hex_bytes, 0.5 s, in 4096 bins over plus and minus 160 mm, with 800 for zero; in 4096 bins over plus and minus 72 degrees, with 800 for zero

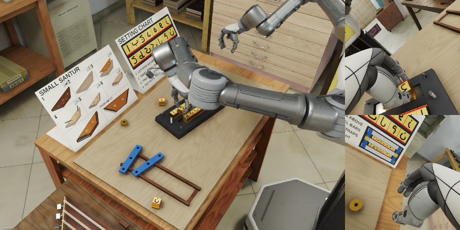R 266 881 1373, 0 100 0, -68 0 73, 40, tips 14 23 134, 26 79 135, 7 79 135, -11 43 71. L 36 913 982, 0 100 1, -77 0 63, 20, tips 16 -32 134, 25 -69 135, 6 -68 135, -12 -47 60. Base. Camera 1843, 0 70 72, 100 0 0

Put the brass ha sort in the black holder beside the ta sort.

8008008008008008009BE8008008008008008008008008008008008008397AA920806806899F187F3800800800800800800800800800800800800800800
